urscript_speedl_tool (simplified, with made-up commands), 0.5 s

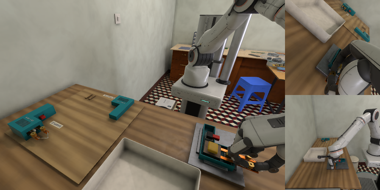R 320 390 237, 0 100 0, -95 0 32, 2, tips 25 49 155, 26 81 156, 9 63 98, -14 59 88, -31 57 79. Base. Camera 433, 0 51 86, 100 0 0

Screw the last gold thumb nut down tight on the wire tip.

speedl(in_tool([0.000, 0.000, 0.000, 0.00, 0.00, 0.00]), a=5)
rq_move(243)
set_thumb([-0.025, -0.010, 0.003])
set_index([0.018, 0.009, 0.003])
set_middle([0.000, 0.000, 0.000])
set_ring([0.000, 0.000, 0.000])
set_little([0.000, 0.000, 0.000])
set_base([0.000, 0.000, 0.000])
